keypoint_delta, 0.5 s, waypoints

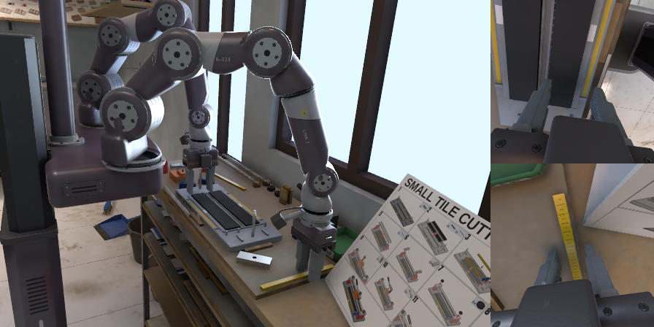R 173 470 709, 0 100 -1, 48 0 -88, 34. L -112 416 1032, 1 100 0, -87 0 -49, 53. Base. Camera 497, 2 30 95, 100 -6 0

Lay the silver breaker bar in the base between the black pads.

R499500500501500500501499500 L457471479499499499499500499 B500500500
